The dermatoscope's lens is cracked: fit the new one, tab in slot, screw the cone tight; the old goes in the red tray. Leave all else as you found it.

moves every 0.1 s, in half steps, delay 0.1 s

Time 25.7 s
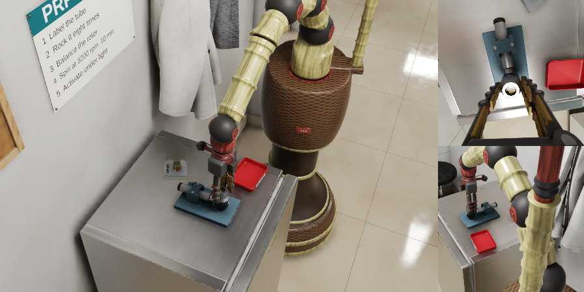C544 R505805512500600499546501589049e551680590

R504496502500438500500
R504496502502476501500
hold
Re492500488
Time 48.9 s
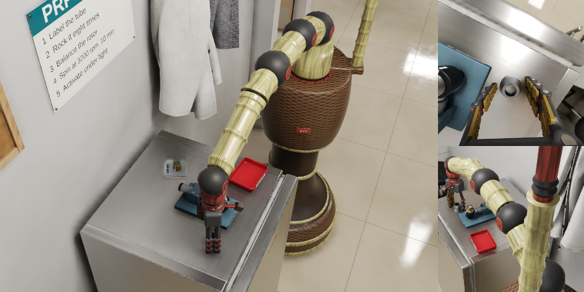C544 R498824481500600500505500400068e545720569

hold
hold
R503478503500504500500
R503454503500508500500
R501424503500514500500
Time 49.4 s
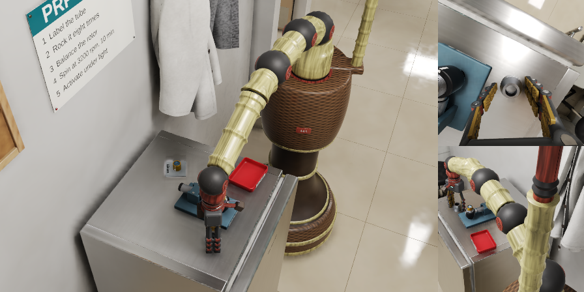C544 R498823481500600501504501400068e545719569

R503408508500520500497
R507398520500526500500
R513404542500532500491
R518430570500534500500
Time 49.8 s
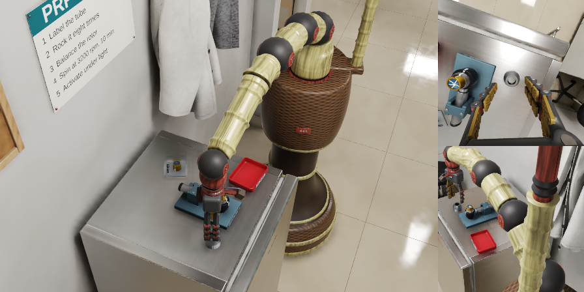C544 R498808481500600500493500400068e546707572

R522460592500534500492
R524484599503530499500
R524492592503528499496
R520496571502522501500
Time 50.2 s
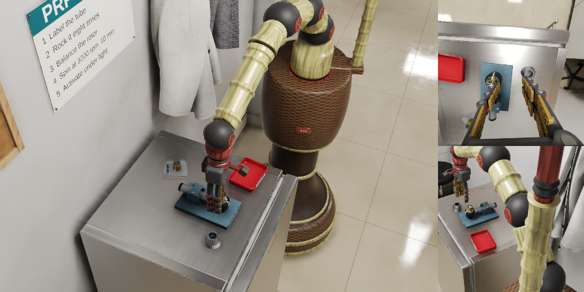C544 R502796499500600499466499406054e550684584

R514496549502514501500
R507496525503506499500
hold
hold
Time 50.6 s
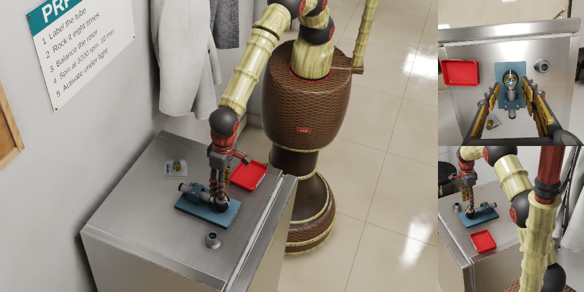C544 R505796511500600500455500411052e552676591

R504496502500500500500
hold
hold
hold
